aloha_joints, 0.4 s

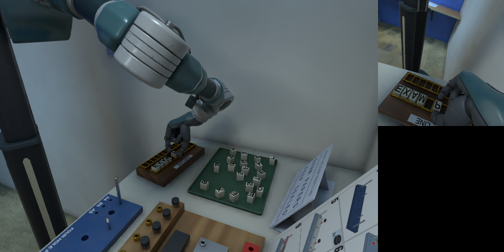R joints 27 63 -61 92 -77 78 92, 293 -271 51, -31 -10 -95, -32 95 1, 14, tips 15 26 124, 15 68 126, 6 43 70, -10 40 61, -22 40 56. Torso joints 832. Base. Camera -39 -849 439, 51 76 -41, 82 -57 -2
[0.469, 1.107, -1.061, 1.611, -1.349, 1.359, 1.602, 0.15, 0.015, 0.026, 0.124, 0.015, 0.068, 0.126, 0.006, 0.043, 0.070, -0.010, 0.040, 0.061, -0.022, 0.040, 0.056, 0.832, 0.000, 0.000, 0.000]

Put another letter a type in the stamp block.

[0.498, 1.198, -0.971, 1.542, -1.224, 1.345, 1.578, 0.14, 0.015, 0.026, 0.124, 0.015, 0.067, 0.126, 0.006, 0.043, 0.075, -0.010, 0.040, 0.065, -0.022, 0.040, 0.058, 0.832, 0.000, 0.000, 0.000]
